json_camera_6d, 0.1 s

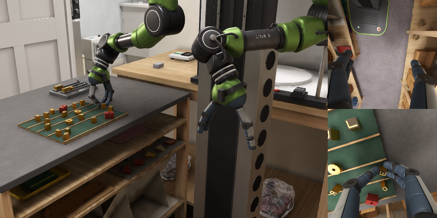R -251 -27 1465, 4 91 40, 72 -31 63, 10, tips 0 -14 145, 12 11 146, -12 15 147. L 161 67 931, -1 93 36, 73 25 -63, 126, tips 0 75 145, 12 -74 147, -12 -74 147. Base. Camera 533, 0 -93 -36
{"right": {"position": [-0.251, -0.027, 1.465], "rotation": [-0.697, -0.262, 0.668, 0.716, -0.307, 0.627], "gripper": 0.010, "thumb": [0.000, -0.014, 0.145], "index": [0.012, 0.011, 0.146], "middle": [-0.012, 0.015, 0.147]}, "left": {"position": [0.161, 0.067, 0.931], "rotation": [0.680, -0.258, 0.686, 0.733, 0.247, -0.634], "gripper": 0.126, "thumb": [0.000, 0.075, 0.145], "index": [0.012, -0.074, 0.147], "middle": [-0.012, -0.074, 0.147]}, "base": [0.000, 0.000, 0.000]}

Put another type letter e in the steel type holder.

{"right": {"position": [-0.252, -0.041, 1.460], "rotation": [-0.697, -0.262, 0.667, 0.716, -0.307, 0.627], "gripper": 0.000, "thumb": [0.000, -0.011, 0.144], "index": [0.012, 0.010, 0.146], "middle": [-0.012, 0.010, 0.146]}, "left": {"position": [0.161, 0.067, 0.930], "rotation": [0.680, -0.258, 0.686, 0.733, 0.247, -0.634], "gripper": 0.126, "thumb": [0.000, 0.075, 0.145], "index": [0.012, -0.074, 0.147], "middle": [-0.012, -0.074, 0.147]}, "base": [0.000, 0.000, 0.000]}
